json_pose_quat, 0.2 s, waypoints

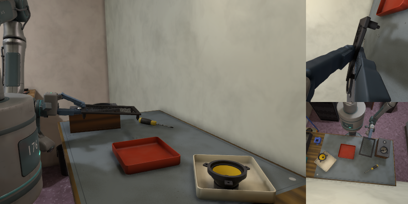R 270 318 931, 99 11 -11, -11 -1 -99, 6. Base. Camera 365 -644 1140, 18 96 -19, 98 -19 -2
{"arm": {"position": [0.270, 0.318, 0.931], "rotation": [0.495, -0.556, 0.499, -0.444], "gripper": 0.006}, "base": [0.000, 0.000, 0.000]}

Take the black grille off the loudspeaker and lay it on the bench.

{"arm": {"position": [0.275, 0.295, 0.888], "rotation": [0.504, -0.543, 0.491, -0.458], "gripper": 0.000}, "base": [-0.001, -0.001, 0.000]}
